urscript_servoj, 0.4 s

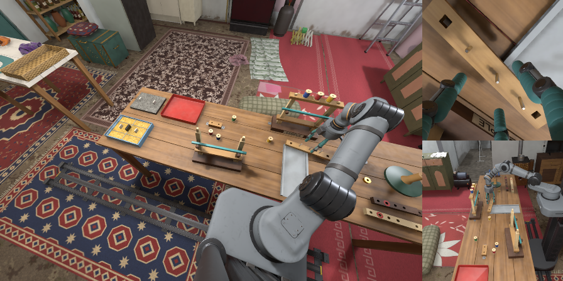R joints 36 -14 65 70 -14 54 -120, 621 -262 73, 0 0 -100, -99 10 0, 74. Torso joints 836. Base. Camera 4 191 854, 49 17 -86, 32 -95 0
servoj([0.6227, -0.2477, 1.1267, 1.2134, -0.2473, 0.9365, -2.0917])
rq_move(107)
set_torso([0.836])
set_base([0.000, 0.000, 0.0000])

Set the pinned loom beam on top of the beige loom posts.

servoj([0.6152, -0.2402, 1.2285, 1.1773, -0.2238, 0.8561, -2.0671])
set_base([0.000, 0.000, -0.0001])
